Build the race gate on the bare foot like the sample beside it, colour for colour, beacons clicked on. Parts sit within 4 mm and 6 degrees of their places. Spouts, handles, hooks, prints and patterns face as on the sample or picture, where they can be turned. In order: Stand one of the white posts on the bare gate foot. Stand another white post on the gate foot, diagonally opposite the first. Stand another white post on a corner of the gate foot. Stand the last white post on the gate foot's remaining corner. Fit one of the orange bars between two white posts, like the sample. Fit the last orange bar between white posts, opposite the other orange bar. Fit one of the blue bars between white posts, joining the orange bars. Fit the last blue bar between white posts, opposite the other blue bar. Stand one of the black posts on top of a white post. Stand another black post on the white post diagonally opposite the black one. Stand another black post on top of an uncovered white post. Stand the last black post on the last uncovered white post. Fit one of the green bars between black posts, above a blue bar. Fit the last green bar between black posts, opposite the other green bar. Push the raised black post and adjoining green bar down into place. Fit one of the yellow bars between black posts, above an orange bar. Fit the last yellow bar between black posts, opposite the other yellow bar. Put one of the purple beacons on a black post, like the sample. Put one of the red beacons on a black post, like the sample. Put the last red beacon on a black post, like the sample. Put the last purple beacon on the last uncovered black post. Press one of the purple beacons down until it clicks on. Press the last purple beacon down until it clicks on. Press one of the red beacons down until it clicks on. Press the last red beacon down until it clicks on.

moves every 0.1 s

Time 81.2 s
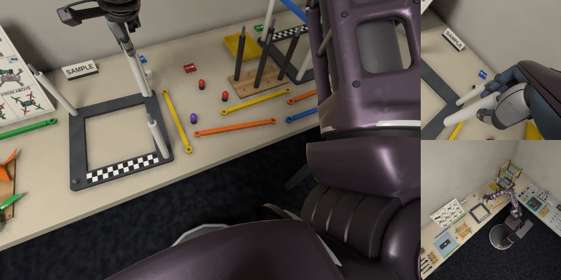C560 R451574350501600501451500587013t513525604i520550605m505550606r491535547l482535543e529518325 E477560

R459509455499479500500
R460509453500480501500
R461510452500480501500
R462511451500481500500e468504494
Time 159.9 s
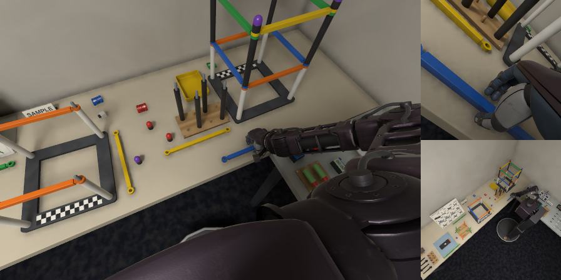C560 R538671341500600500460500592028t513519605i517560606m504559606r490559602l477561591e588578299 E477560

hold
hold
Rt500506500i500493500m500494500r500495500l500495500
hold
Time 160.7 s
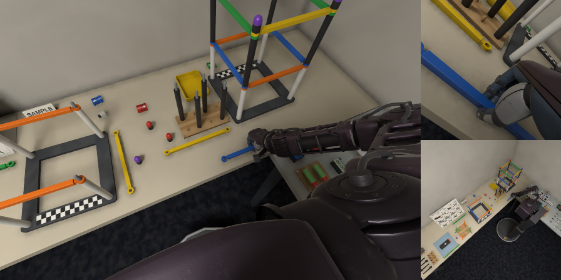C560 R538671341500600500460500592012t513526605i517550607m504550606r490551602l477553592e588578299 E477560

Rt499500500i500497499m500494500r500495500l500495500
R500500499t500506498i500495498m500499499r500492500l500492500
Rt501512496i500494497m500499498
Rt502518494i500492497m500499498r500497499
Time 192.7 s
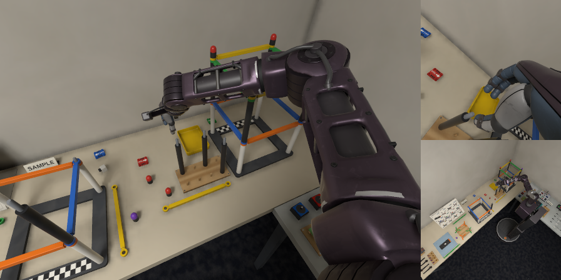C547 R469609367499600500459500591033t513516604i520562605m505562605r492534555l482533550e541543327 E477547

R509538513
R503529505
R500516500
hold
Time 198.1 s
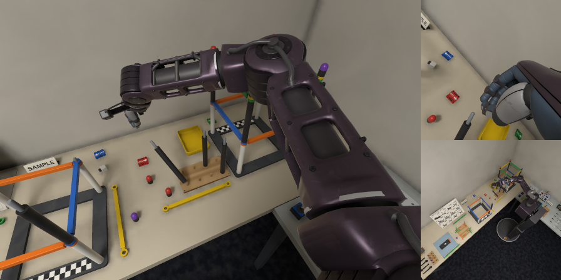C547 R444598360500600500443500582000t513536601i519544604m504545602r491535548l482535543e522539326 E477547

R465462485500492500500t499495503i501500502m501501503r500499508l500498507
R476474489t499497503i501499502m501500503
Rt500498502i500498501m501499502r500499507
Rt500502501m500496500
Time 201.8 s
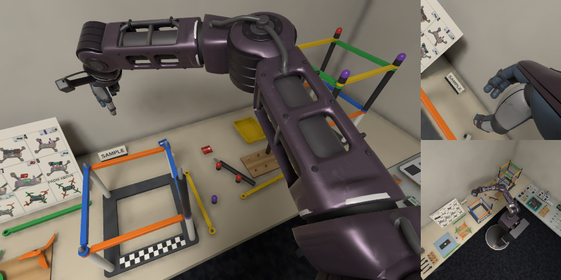C547 R435580356500600500437500578034t513516604i520563606m505562605r492534556l482533550e516532323 E477547

hold
hold
hold
R500499498
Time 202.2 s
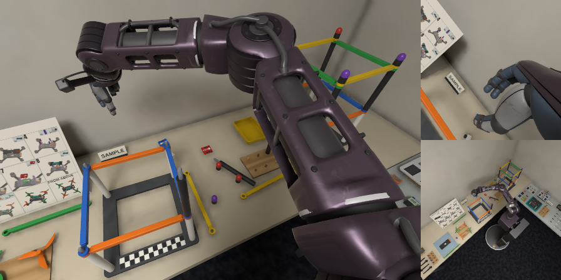C547 R435581356500600500437500578034t513516604i520563606m505562605r492534556l482533550e516532323 E477547

hold
hold
hold
hold
R507506500500503499500
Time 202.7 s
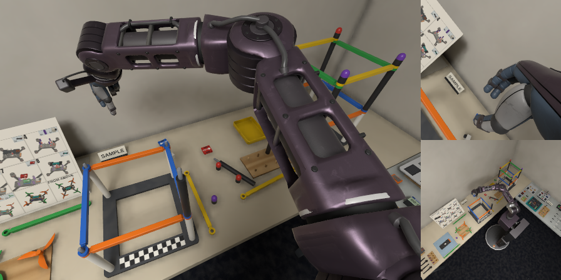C547 R435580356500600500437500578034t513516604i520563606m505562605r492534556l482533550e516532323 E477547

R516515502500508499500
R528525505499513498500
R537533507498516498500
R542537509498519497500
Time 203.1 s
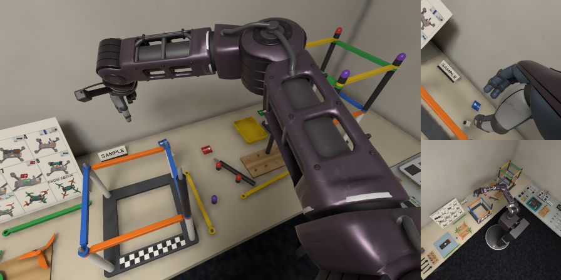C547 R445589358502600498450502587034t513516604i520563606m505562605r492534556l482533550e522535325 E477547

R544539509499520497500e521512505
R544539509499520497500e520512504
R544540508498520497500e518516504
R545540509498520497500e519517503
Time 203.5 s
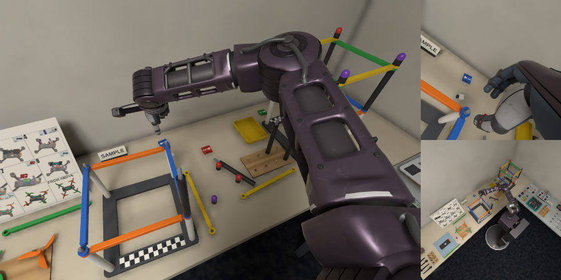C547 R462605362504600495475506597034t513516604i520563606m505562605r492534556l482533550e530541327 E477547

R545541509498521497500
R544540509499520497500
R544540509499520496500
R544539509498520496500
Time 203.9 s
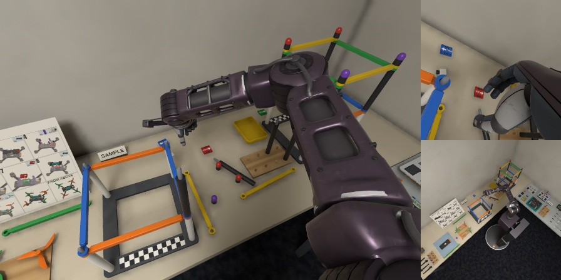C547 R480621366506599491503508600034t513516604i520563606m505562605r492534556l482533550e537549327 E477547

R545539509498521497500e510520500
R545540509498521497500
R544539509499520497500
R544539509499520497500
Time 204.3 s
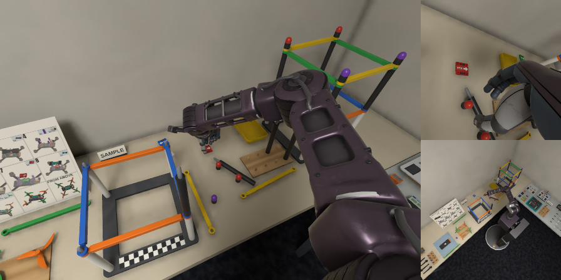C547 R496634369507599487528511595034t513516604i520563606m505562605r492534556l482533550e541556327 E477547

R545540509499520497500
R544539510499519497500
R540536509499518497500e498525495
R531528506499514497500e494518496
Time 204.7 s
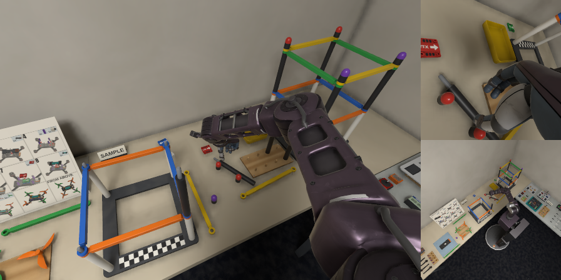C547 R515652374507598482555511583034t513516604i520563606m505562605r492534556l482533550e542567325 E477547

R522519504499510498500
R512510502500506499500
R504503500
hold
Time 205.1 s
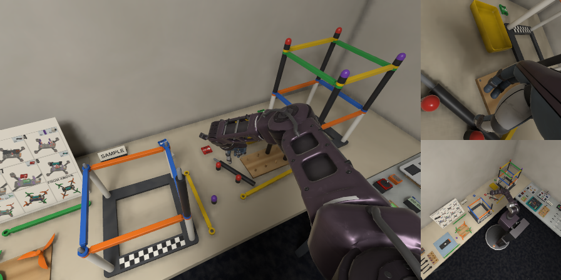C547 R522658375507598481564511576034t513516604i520563606m505562605r492534556l482533550e541572324 E477547

hold
R500507496
R501516493
R502522492
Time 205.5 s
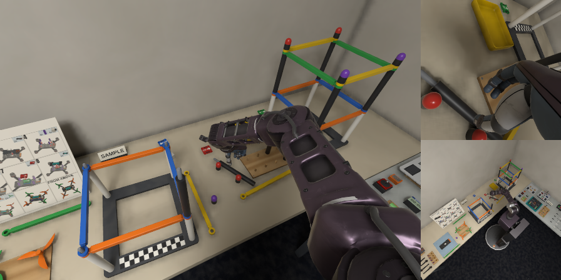C547 R522661374507598481563511577034t513516604i520563606m505562605r492534556l482533550e540574324 E477547

R501522493
R501521495
R500519496
R500516497
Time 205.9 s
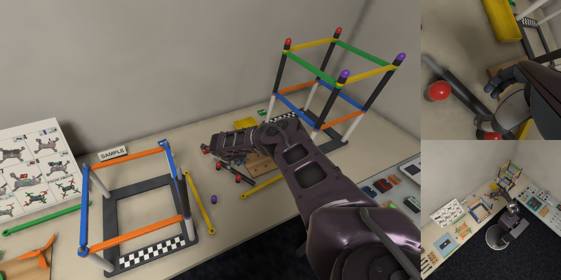C547 R522669372507598481563511577034t513516604i520563606m505562605r492534556l482533550e538580322 E477547

R499512497501499500500
R500507498
R500502499
hold
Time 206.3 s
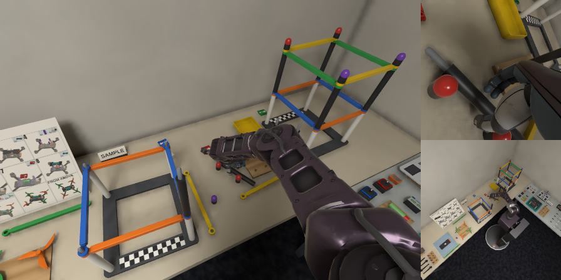C547 R522673372507598482563510577034t513516604i520563606m505562605r492534556l482533550e536583321 E477547

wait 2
R500500499
R500501499500501500500
R500503499
R500503499
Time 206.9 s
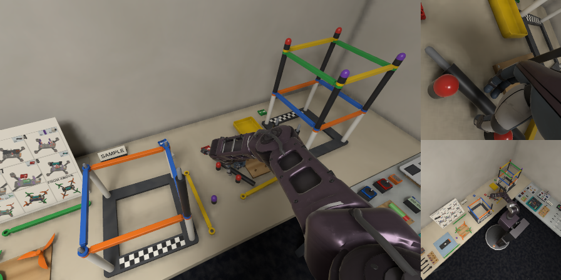C547 R522674372507598481563510577034t513516604i520563606m505562605r492534556l482533550e536583321 E477547

R500502499
hold
hold
Rt500505500i500495500m500495500
hold
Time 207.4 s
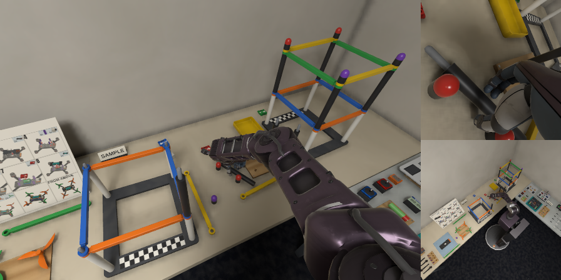C547 R523675372507598482563510577032t513517604i520562605m505562605r492534556l482533550e535584321 E477547

Rt500505500i500494500m500495500
Rt500504500i500494500m500495500
Rt500504500i500494500m500495500
Ri500494500m500495500
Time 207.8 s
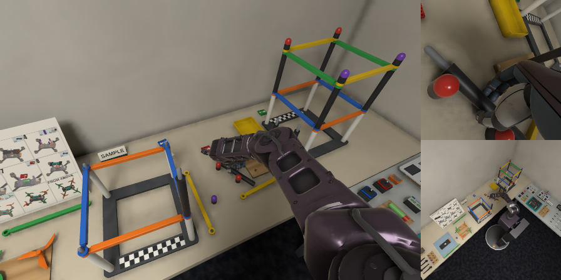C547 R523675372507598482564510577020t513522604i520555606m505555605r492534556l482533550e535584320 E477547

Rt500504500i500494500m500495500
Rt500499500m500499500
Rt500505499i499497499m500498499r500500499l500500499
Rt501512497i499495498m500496498r500500498l500500498
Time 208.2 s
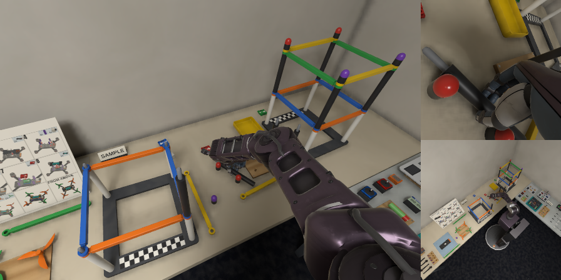C547 R523675372507598482563510577017t513522605i520552606m505552605r492534556l482533550e535584320 E477547

Rt502517495i499494497m499494497r500500497l501500498
Rl501500498
R499495499t502516495i499492497m499493497r500500498l501500498
R499489499r500500498
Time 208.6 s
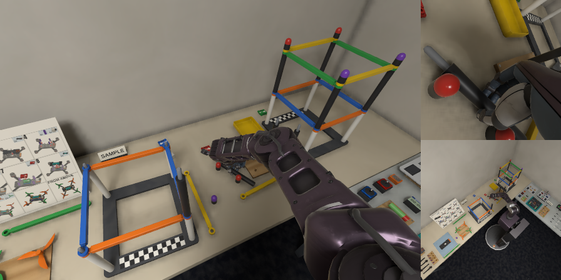C547 R522674371507598481563510577015t513524604i520552605m505552605r492534553l483533548e536584320 E477547

R500481499r500500498l500500498
R500475499
R500469499i498492498r500500498l500500498e513475509
R500464499
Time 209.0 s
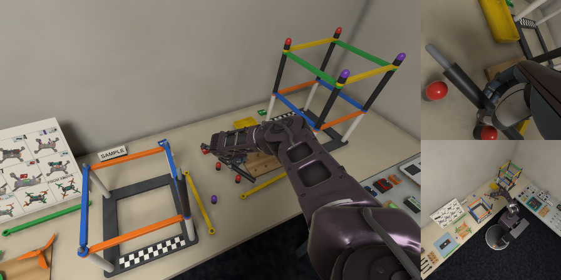C547 R522666372507598482563510577015t513525604i521552605m505552605r492533551l482533546e541576323 E477547

R500465499
R500471499r500501498l500501498
R499480499
R499490499
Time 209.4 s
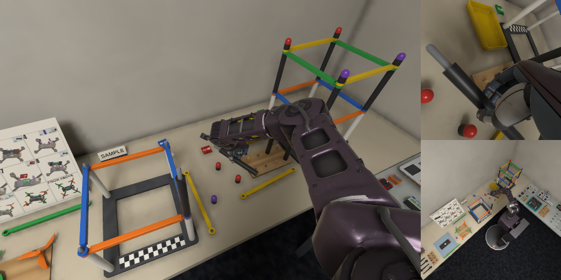C547 R523654372507598482563510577015t513525604i520552606m505552605r492534549l482534544e546568325 E477547

hold
Rt501515496i499491497r500501499l500501500
hold
R500498497
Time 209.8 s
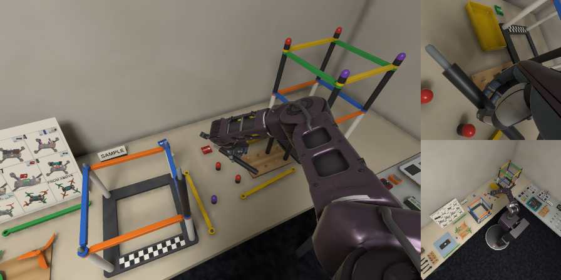C547 R522654372507598481563510577015t513524604i520552606m505552605r492535548l482534543e546568325 E477547

R499494492502496503500
R498490486504492506500
R498487480506489509500t501515495r499501499l500501499
R498485477508488511500
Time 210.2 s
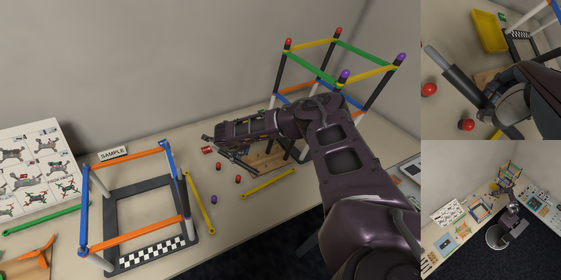C547 R522651367502599486556510582015t512524604i521552605m505552605r492535547l482535543e554564323 E477547

R497485475509488512500e537487489
R497485476508489513500
R497487477508490514500
R498489479508490514500
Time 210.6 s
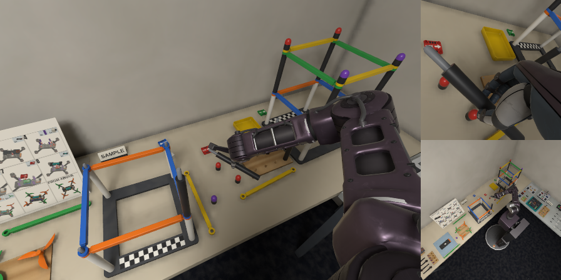C547 R520645359485599498541508591015t512524604i521552605m505552605r491536547l481536542e568561318 E477547

R499492480507491515500
R499493481507491516500
R500495482506492516500
R500496484506492517500
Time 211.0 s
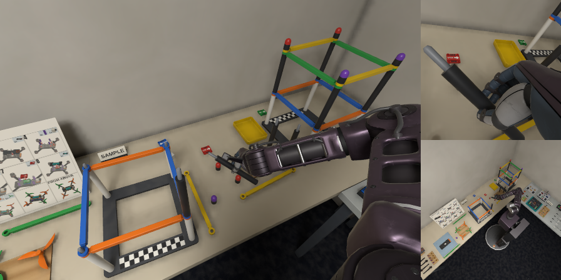C547 R519642352465594504528506596015t512524604i521552605m505552605r491536547l481536542e580562310 E477547

R500498485505492517500
R501499486504492517500
R501500487503492518500
R501501488502492518500
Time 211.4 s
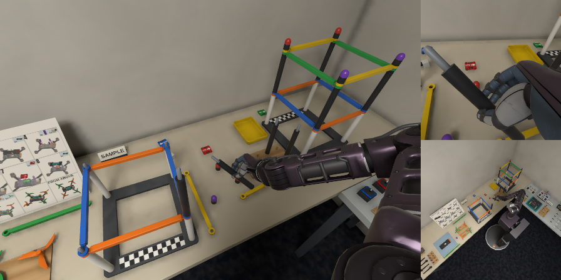C547 R519642347444583505516505599015t512524604i521552605m505552605r491536547l481536542e589564302 E477547

R501502489502493517500
R501503491501493516500e512514481
R498503492501493513500e510520480
R498503494500495510500t502515495i498491497m501494498e509523478
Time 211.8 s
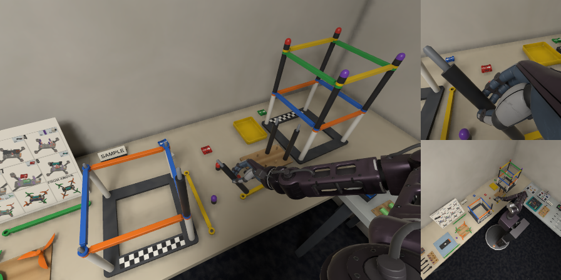C547 R518642343428570500506506600015t512524604i521552605m505552605r491536547l481536542e594569294 E477547

R500502496501497508500e507524477
R499501497501497507500e506525476
R500501497501497507500
R500501497500496509500
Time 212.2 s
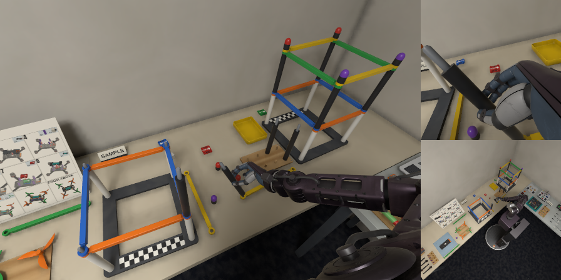C547 R518643341421561496499505600015t512525604i520552605m506552605r491536547l481536542e596579285 E477547

R502504496500495511500
R504506495500494513500e490549457
R505507494500493515500
R503506494500492517500
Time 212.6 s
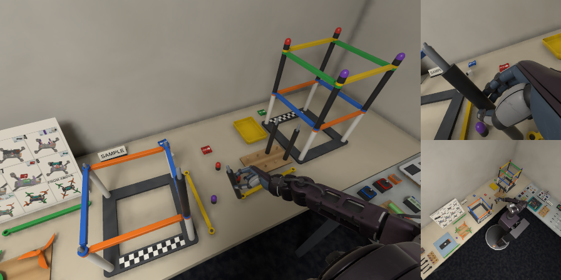C547 R519645339413549490491505599015t512525604i520552605m506552605r491536547l481536542e592596271 E477547

R501506494500491517500e479530488
R500506494500491516500
R500506495500491515500t503515496
R500505495500492513500
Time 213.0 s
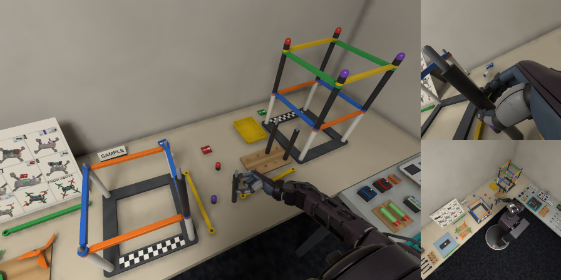C547 R520647336406526478477501597015t512525604i520552605m506552605r491536547l481536542e584606268 E477547

R499502497500495508500
hold
hold
hold
hold
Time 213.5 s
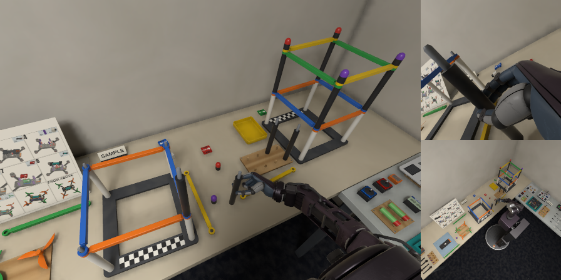C547 R520647336406520474473499596015t513524604i520552605m506552605r491536547l481536542e581609269 E477547

hold
R499501500
hold
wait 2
R499504501499500498500
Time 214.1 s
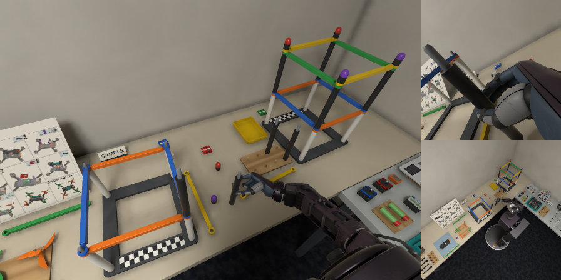C547 R520648336406520473473499596015t513524604i520552605m506552605r491536547l481536542e581609269 E477547

R499509501498500496500
R500513501
R499512500499500498500
R499508500499500499500
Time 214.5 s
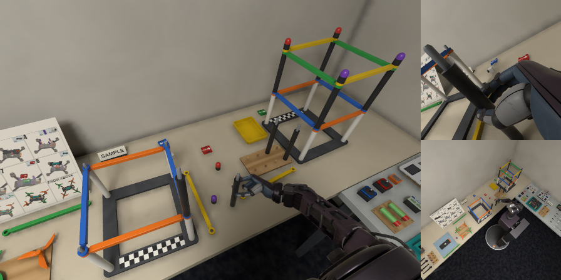C547 R520652336406522473473502596015t513524604i520552605m506552605r491536547l481536542e580609270 E477547

Rt503516495
R499500499
hold
hold
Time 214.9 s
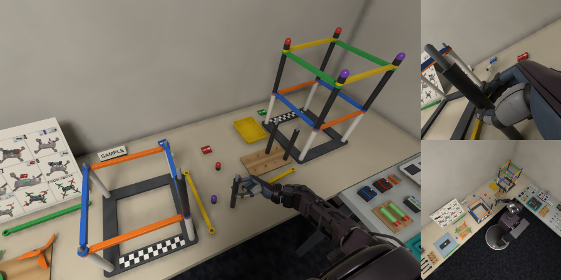C547 R520653336406523473473503596015t513524604i520552605m506552605r491536547l481536542e580610270 E477547

R499500500
R499501500
R499501500
R499501500
R500502500
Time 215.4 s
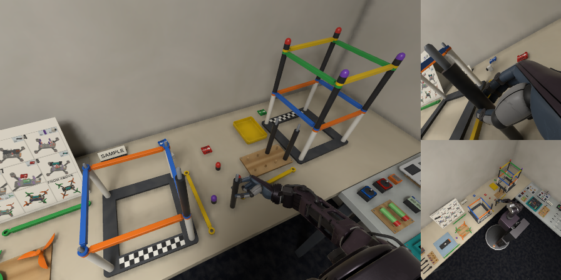C547 R520653336406523473473503596015t513524604i520552605m506552605r491536547l481536542e579610271 E477547

R500502499
R499502499
R499502499
hold
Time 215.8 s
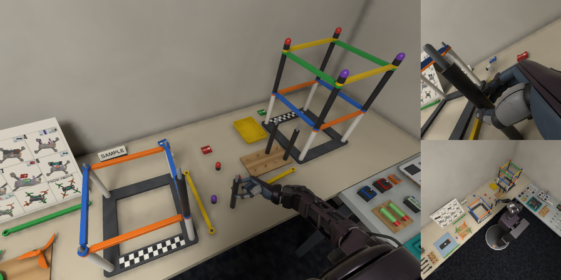C547 R520654336406523473473503596015t514524604i520552605m506552605r491536547l481536542e579610271 E477547

R499499500
R499499500
hold
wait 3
Rt501510497i499495498m499496499
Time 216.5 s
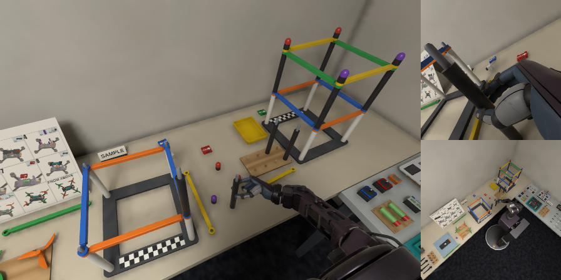C547 R520654336406523473473503596015t514524604i520552605m506552605r491536547l481536542e579610271 E477547

Rt500502500i500499500m500499500
Rt500498500i500502500m500502500
Rt500496500i500504500m501504500
Rt500493500i500509500m500509500r500499501l500499501
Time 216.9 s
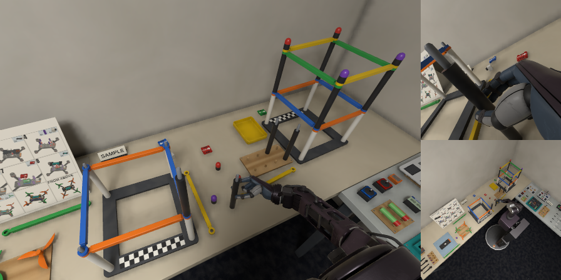C547 R520654336406523473473503596021t513521605i521555606m506555605r491536547l481536542e579610271 E477547

Rt500489500i500512500m500511500l500498502
Rt499493500i500509500r500500504l501498505
Rt499497500i499504500m499504500r500499503l501499503
Rr500499506l501498503
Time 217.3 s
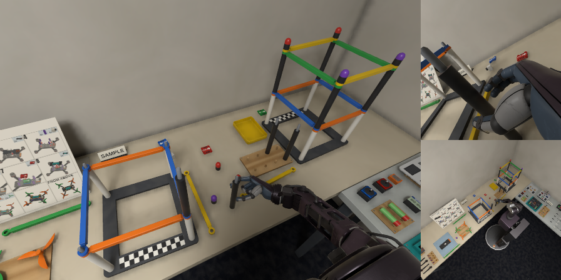C547 R520654336406523473473503596038t513514605i520565606m506564606r491535550l482534546e579610271 E477547

Rl500499504
Rr500499504
Rr500500502
hold
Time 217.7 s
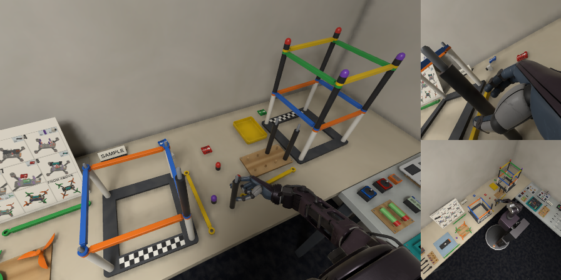C547 R520654336406523473473503596038t513514605i520564606m505564606r491534555l482532550e579610271 E477547

Rr500500501
hold
hold
hold
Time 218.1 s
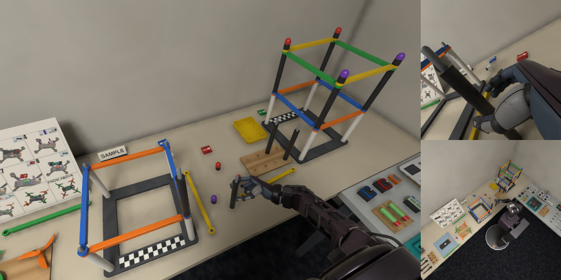C547 R520654336406523473473503596038t513514605i520564606m505564606r491534555l482532550e579610271 E477547

hold
hold
hold
hold
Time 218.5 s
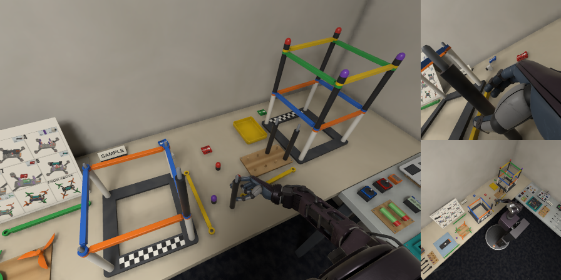C547 R520654336406523473473503596038t513514605i520564606m505564606r491534555l482532550e579610271 E477547

hold
hold
hold
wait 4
R508497502
